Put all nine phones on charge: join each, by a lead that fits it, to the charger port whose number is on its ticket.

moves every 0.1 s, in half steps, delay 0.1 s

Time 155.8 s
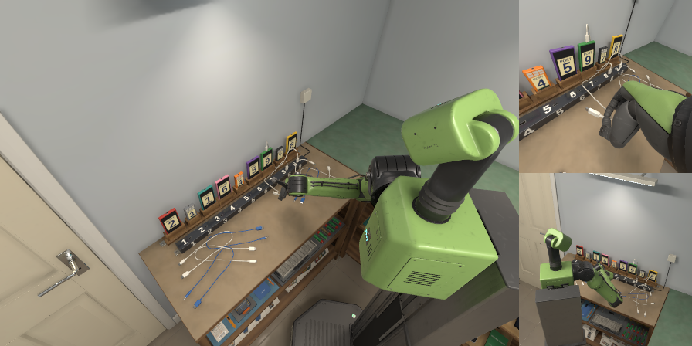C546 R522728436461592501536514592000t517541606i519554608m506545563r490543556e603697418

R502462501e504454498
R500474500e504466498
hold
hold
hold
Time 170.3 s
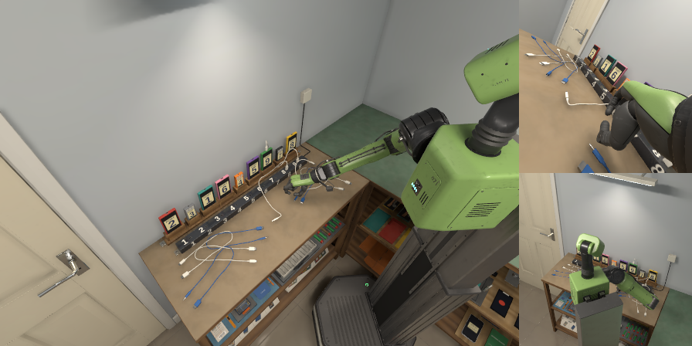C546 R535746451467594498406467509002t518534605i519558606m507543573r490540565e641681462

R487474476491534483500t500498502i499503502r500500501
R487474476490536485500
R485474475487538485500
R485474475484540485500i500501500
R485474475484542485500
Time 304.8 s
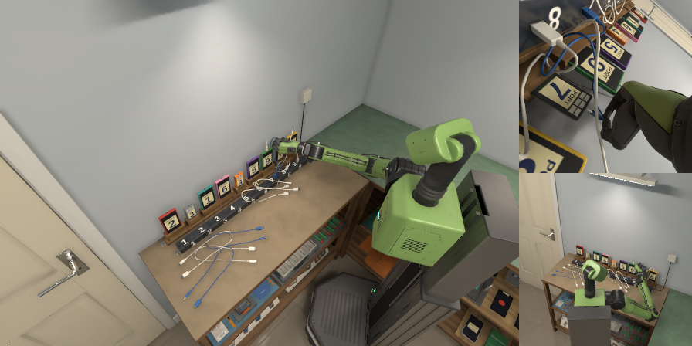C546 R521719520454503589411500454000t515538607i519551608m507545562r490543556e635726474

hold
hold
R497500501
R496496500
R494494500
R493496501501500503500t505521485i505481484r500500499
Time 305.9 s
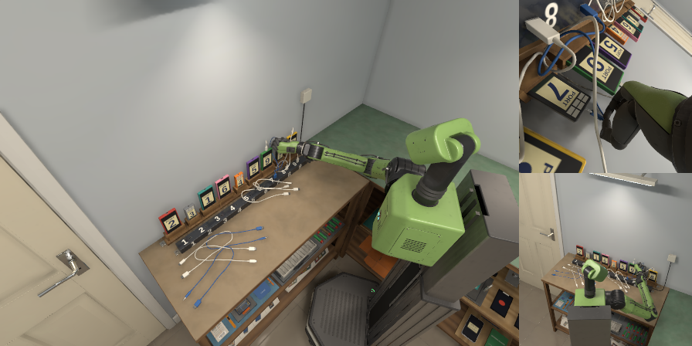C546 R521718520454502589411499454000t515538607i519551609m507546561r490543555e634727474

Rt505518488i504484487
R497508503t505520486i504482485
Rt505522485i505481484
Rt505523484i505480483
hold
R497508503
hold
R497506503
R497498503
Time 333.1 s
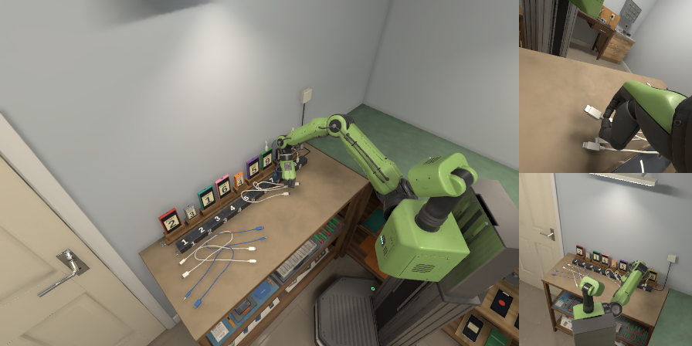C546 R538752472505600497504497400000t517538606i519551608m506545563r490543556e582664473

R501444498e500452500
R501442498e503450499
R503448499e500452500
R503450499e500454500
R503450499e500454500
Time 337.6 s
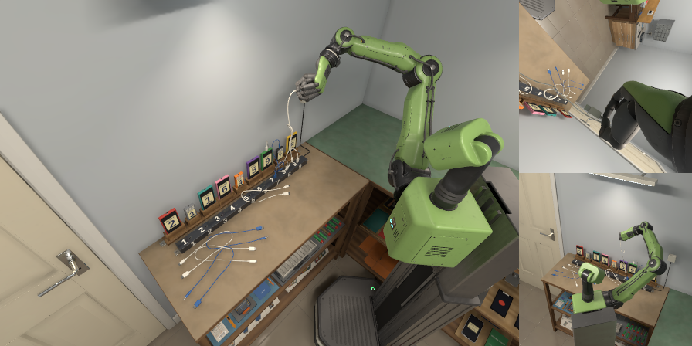C546 R532619458411545502514533407000t518538607i520551608m506545563r490544556e636606463

hold
hold
hold
hold
hold
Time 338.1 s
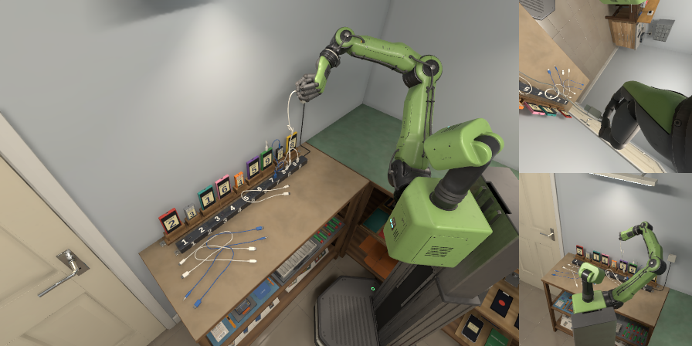C546 R532619458411545502514533407000t518538607i520551608m506545563r490544556e636606463

hold
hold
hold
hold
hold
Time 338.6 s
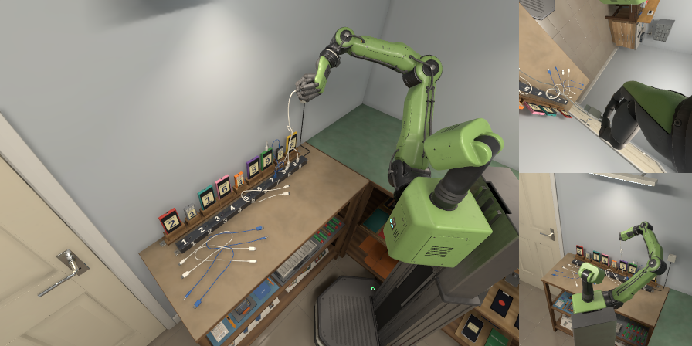C546 R532619458411545502514533407000t518538607i520551608m506545563r490544556e636606463

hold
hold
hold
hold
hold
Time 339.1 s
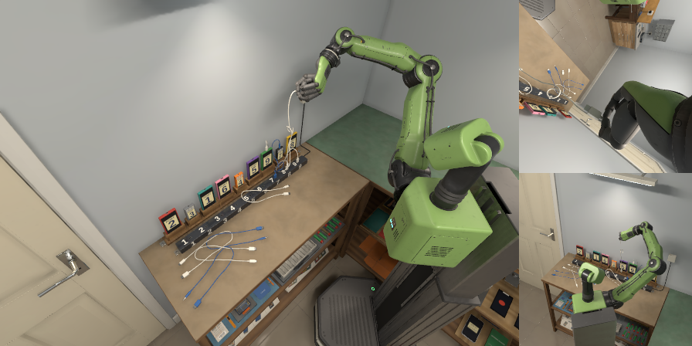C546 R532619458411545502514533407000t518538607i520551608m506545563r490544556e636606463

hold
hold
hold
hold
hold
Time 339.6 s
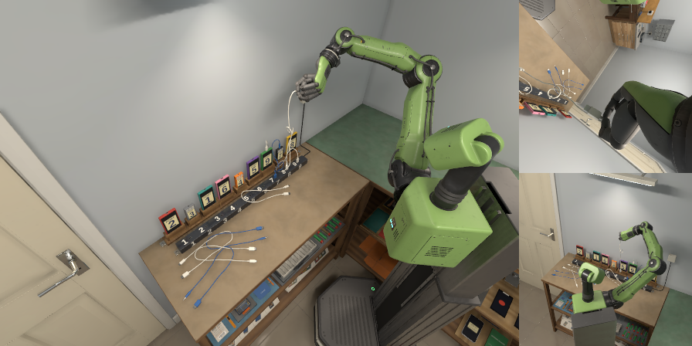C546 R532619458411545502514533407000t518538607i520551608m506545563r490544556e636606463

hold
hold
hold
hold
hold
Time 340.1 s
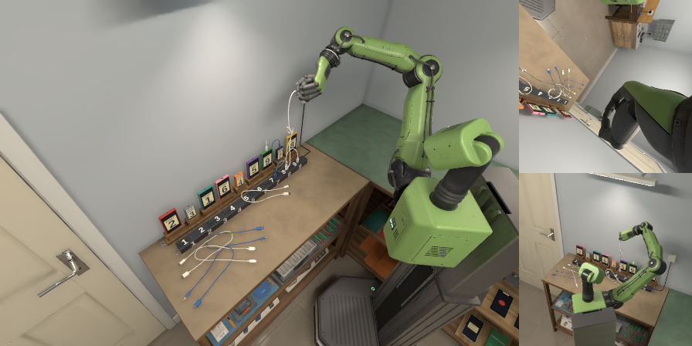C546 R532619458411545502514533407000t518538607i520551608m506545563r490544556e636606463

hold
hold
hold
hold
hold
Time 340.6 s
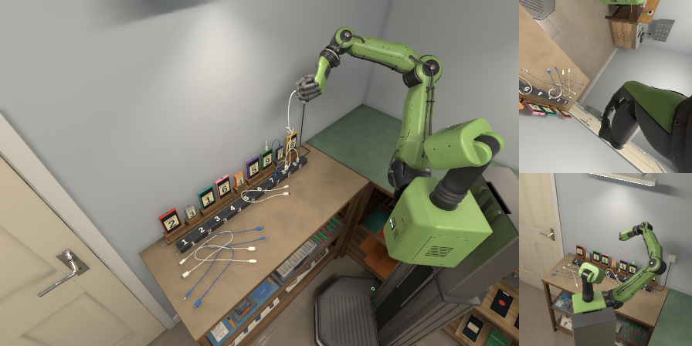C546 R532619458411545502514533407000t518538607i520551608m506545563r490544556e636606463

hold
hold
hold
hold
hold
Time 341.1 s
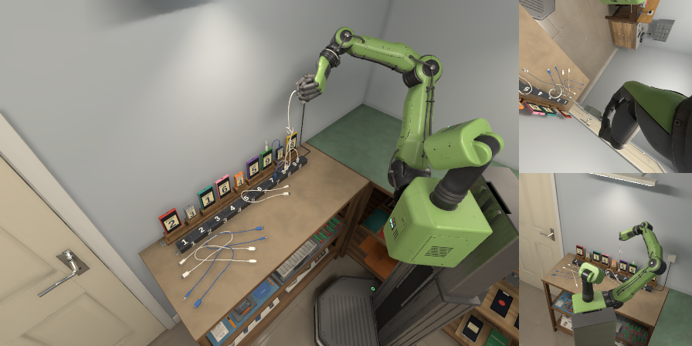C546 R532619458411545502514533407000t518538607i520551608m506545563r490544556e636606463

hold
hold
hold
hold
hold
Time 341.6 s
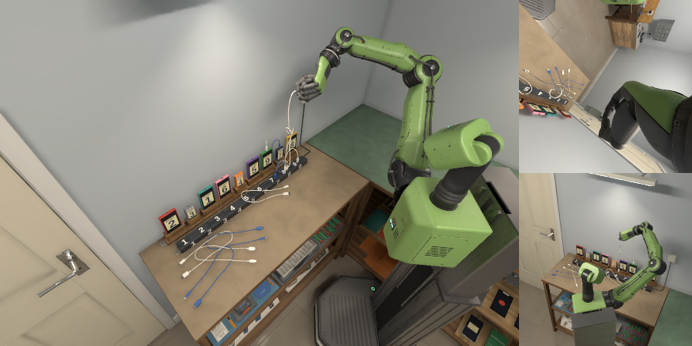C546 R532619458411545502514533407000t518538607i520551608m506545563r490544556e636606463

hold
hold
R496518488504494501500
R492536473507488500500
R488558458509480501500
R489572449511476502500
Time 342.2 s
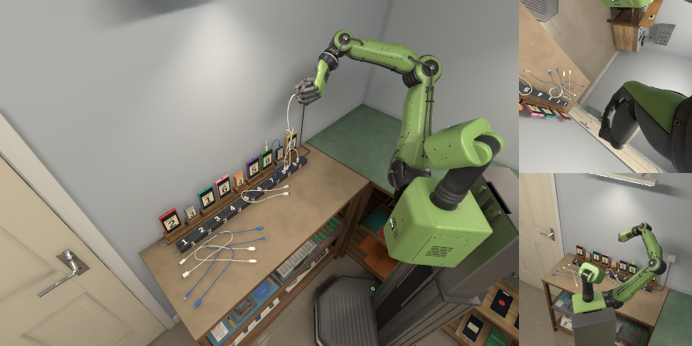C546 R531622455410545499518535408000t518538607i520551608m506545563r490544556e636606463

R489584444511472502500
R493590447509472501500t502513492i502488491
R496594449506470502500t502512493i502488492
R500598454503468502500t501513492
R505604460497466501500t502515491i503486490
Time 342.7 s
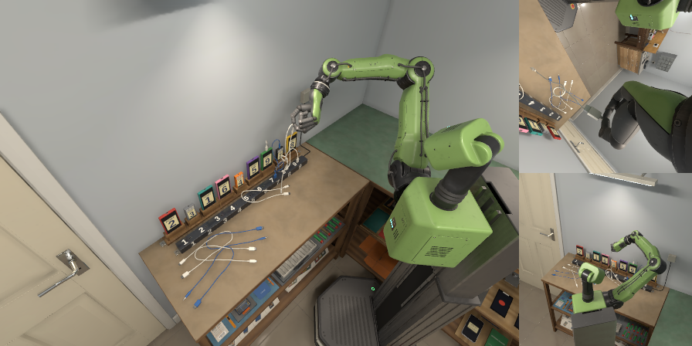C546 R529643441412544482538543418000t517539607i519551608m506545563r490544556e632609467

R511608466491466499500t502514491
R510592478488472499500t502512493i503489492m500500499
R510568490488480499500t501511494i502490494
R508536496t502513492i503488492
R505512496498496499500t501511494i502490493e497508505
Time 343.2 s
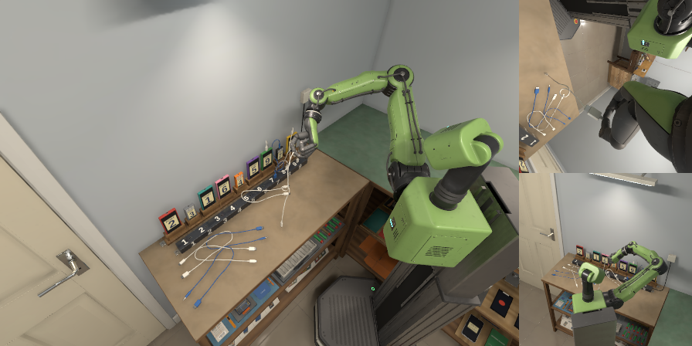C546 R531668433420540456558537428000t517538607i519551608m506545562r490544556e624623477

Rm500500501
hold
hold
R499500502
R499500502
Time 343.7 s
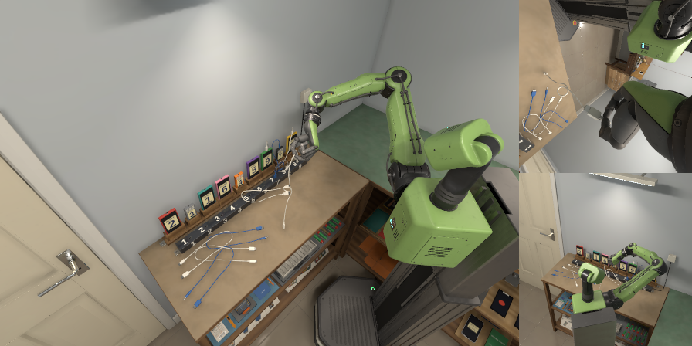C546 R532669432420541455559537428000t518539607i520551608m506545563r490544556e624622477

R499500502
hold
hold
hold
B500500504
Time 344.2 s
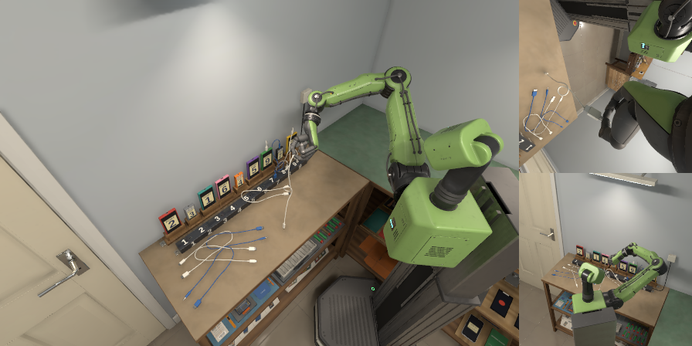C546 R531669433420541455559537428000t518538607i520551608m506545563r490544556e624622477

B500500514
B500500523
B500500522
hold
hold
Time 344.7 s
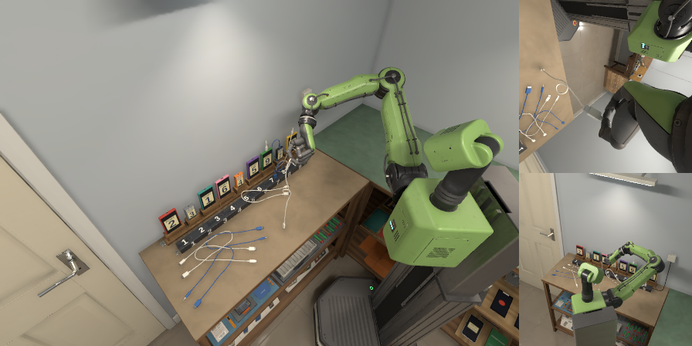C546 R527669427423541451563537431000t518538607i520551608m506545563r490544556e618622476

hold
hold
hold
hold
hold
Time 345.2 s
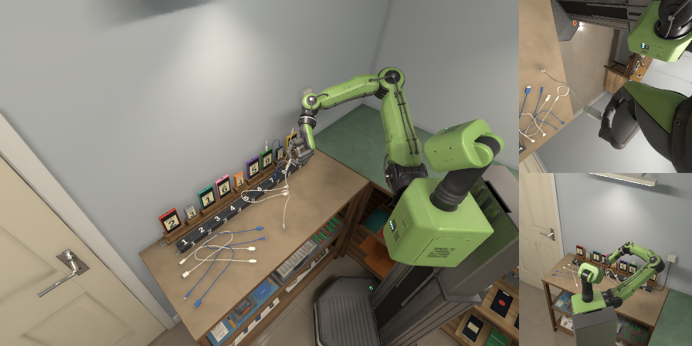C546 R528669427423541451563537431000t518538607i520551608m506545563r490544556e618622476

R505528506490492500500
R511560516477484500500
R514590541460480503500
R522606564451482508500
R526612578447492517500t502512493i502489492
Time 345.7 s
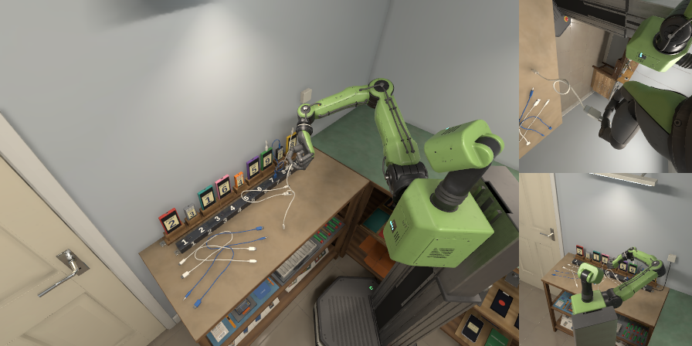C546 R530681432428528436569524432000t518538607i520551608m506545563r490544556e616636483

R525608579452508524500t502514491i502487490
R502602574465528523500t502516490i503485489
R475596566477546520500t503518488i504484487
R449582554488558513500t503520487i504482486
R435570543495562506500t504522485i505481484
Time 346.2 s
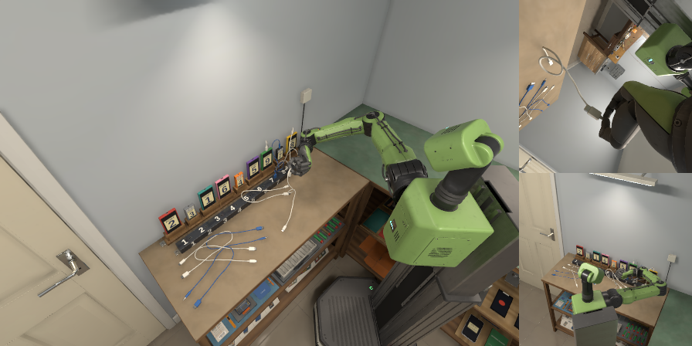C546 R530706451414492449550511414000t517539607i519551608m506545563r490544556e624676489

R430552530498560503500
R432538521499558502500i505480484
R435526516496556499500
R441522518495554496500
R448520519494552495500
